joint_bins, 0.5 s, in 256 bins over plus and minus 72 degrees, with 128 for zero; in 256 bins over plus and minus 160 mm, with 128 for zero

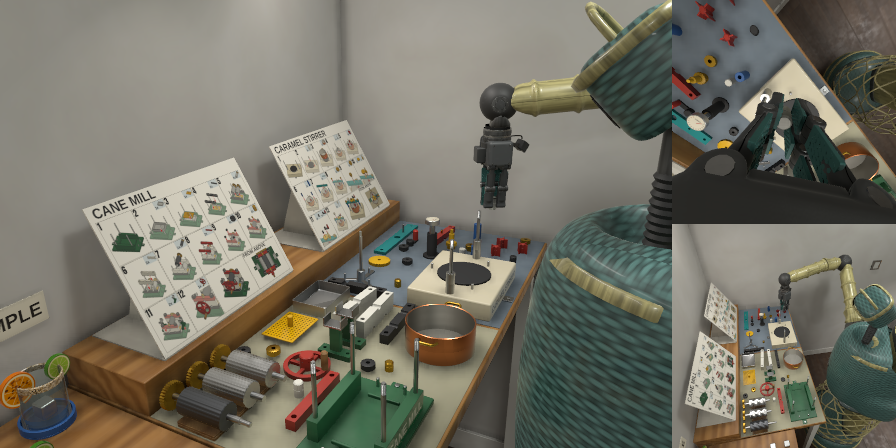R joints 153 55 41 117 -58 -84 -13, 598 -314 213, -1 0 -100, -85 52 1, 13. Torso joints 511. Base. Camera -284 712 632, 79 -51 -34, -55 -83 -3

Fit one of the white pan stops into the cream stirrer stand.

118 130 124 140 115 143 131 21 128 128 128 128
